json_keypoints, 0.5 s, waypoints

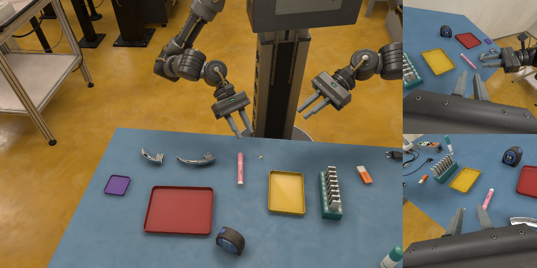R 450 -243 96, 69 37 -62, 48 -88 1, 32. L 454 -69 168, 34 -81 -48, -86 -47 18, 17. Camera 1117 -344 802, -69 -3 -72, 3 100 -8
{"right": {"points": [366.9, -288.0, 169.9, 437.3, -220.4, 95.4, 462.4, -266.5, 95.8]}, "left": {"points": [413.5, 28.3, 224.9, 438.2, -77.7, 171.1, 470.2, -60.3, 164.3]}}

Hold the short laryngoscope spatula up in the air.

{"right": {"points": [290.0, -413.3, 160.4, 386.7, -373.7, 96.0, 394.3, -425.6, 96.7]}, "left": {"points": [398.3, -70.9, 143.7, 434.6, -156.2, 65.2, 465.1, -135.1, 65.2]}}
